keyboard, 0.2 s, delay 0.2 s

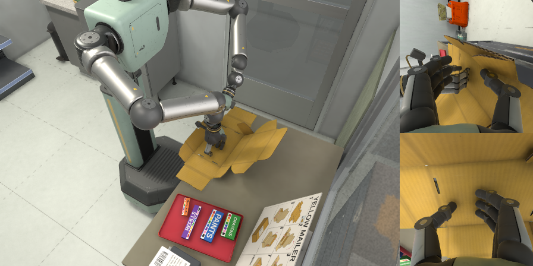R 35 1074 802, 1 100 1, 55 -2 83, 36, tips 0 -28 143, 23 25 146, 0 26 146, -23 25 146. L 33 1032 919, -47 52 -71, 29 86 42, 55, tips 0 37 145, 23 -36 147, 0 -36 147, -23 -35 146. Base. Camera 1934, -2 77 64, 100 3 0

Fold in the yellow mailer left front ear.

R> z3 L> d31 r16 w21 i4 l3 x10 thumb 0 -3 0 index 0 3 0 middle 0 3 0 ring 0 3 0
